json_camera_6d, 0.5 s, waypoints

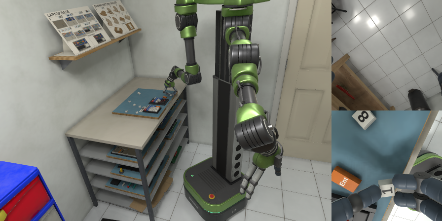R 44 -134 1984, 10 86 50, 99 -12 1, 12, tips 0 -15 129, 12 15 130, -12 14 130. L 308 227 700, 10 86 50, 87 -32 38, 126, tips 0 75 145, 12 -74 147, -12 -74 147. Base. Camera 906, -10 -86 -49
{"right": {"position": [0.044, -0.134, 1.984], "rotation": [-0.073, -0.491, 0.868, 0.992, -0.123, 0.014], "gripper": 0.012, "thumb": [0.000, -0.015, 0.129], "index": [0.012, 0.015, 0.130], "middle": [-0.012, 0.014, 0.130]}, "left": {"position": [0.308, 0.227, 0.700], "rotation": [-0.486, -0.396, 0.779, 0.868, -0.319, 0.380], "gripper": 0.126, "thumb": [0.000, 0.075, 0.145], "index": [0.012, -0.074, 0.147], "middle": [-0.012, -0.074, 0.147]}, "base": [0.000, 0.000, 0.000]}

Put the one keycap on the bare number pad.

{"right": {"position": [-0.014, -0.112, 1.915], "rotation": [0.210, -0.505, 0.837, 0.973, 0.025, -0.230], "gripper": 0.000, "thumb": [0.000, -0.012, 0.128], "index": [0.012, 0.013, 0.130], "middle": [-0.012, 0.013, 0.130]}, "left": {"position": [0.308, 0.228, 0.700], "rotation": [-0.486, -0.397, 0.778, 0.868, -0.319, 0.380], "gripper": 0.126, "thumb": [0.000, 0.075, 0.145], "index": [0.012, -0.074, 0.147], "middle": [-0.012, -0.074, 0.147]}, "base": [0.000, 0.000, 0.000]}
